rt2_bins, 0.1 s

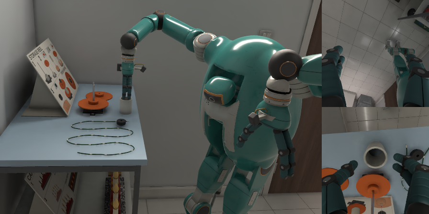R 329 -392 99, 0 0 -100, 41 91 0, 74, tips 0 -46 145, 12 45 147, -12 45 147. L 315 364 186, 0 0 -100, 0 -100 0, 126, tips 0 75 145, 12 -74 147, -12 -74 147. Base. Camera 897 756 554, -52 -77 -37, -85 52 9

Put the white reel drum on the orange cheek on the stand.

0 128 128 123 128 128 128 105 128 128 128 128 128 128 128 128 128 128 128 128 128 128 128 0 128 128 128 128 128 128 128 128 128 128 128 128
